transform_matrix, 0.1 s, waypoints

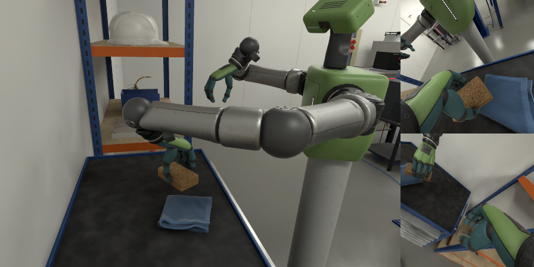R 433 -41 234, 5 1 -100, 93 36 5, 31, tips 15 24 124, 21 70 125, 4 70 125, -13 71 122, -28 73 109. L 514 308 94, -1 -2 -100, 69 73 -2, 56, tips 17 -9 125, 21 -81 125, 4 -80 125, -12 -79 122, -27 -78 109. Camera 381 948 464, 11 -93 -35, -99 -13 3
right matrix: -0.365 0.930 0.047 0.433 0.931 0.365 0.006 -0.041 -0.011 0.046 -0.999 0.234; gripper: 0.031; thumb: 0.015 0.024 0.124; index: 0.021 0.070 0.125; middle: 0.004 0.070 0.125; ring: -0.013 0.071 0.122; little: -0.028 0.073 0.109
left matrix: -0.727 0.687 -0.006 0.514 0.686 0.727 -0.023 0.308 -0.012 -0.021 -1.000 0.094; gripper: 0.056; thumb: 0.017 -0.009 0.125; index: 0.021 -0.081 0.125; middle: 0.004 -0.080 0.125; ring: -0.012 -0.079 0.122; little: -0.027 -0.078 0.109

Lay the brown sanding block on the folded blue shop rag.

right matrix: -0.360 0.931 0.057 0.434 0.933 0.360 0.005 -0.041 -0.016 0.055 -0.998 0.234
left matrix: -0.903 0.429 -0.002 0.504 0.429 0.903 -0.025 0.339 -0.009 -0.023 -1.000 0.102; gripper: 0.042; thumb: 0.017 -0.042 0.119; index: 0.021 -0.062 0.122; middle: 0.004 -0.070 0.123; ring: -0.013 -0.074 0.121; little: -0.028 -0.077 0.109
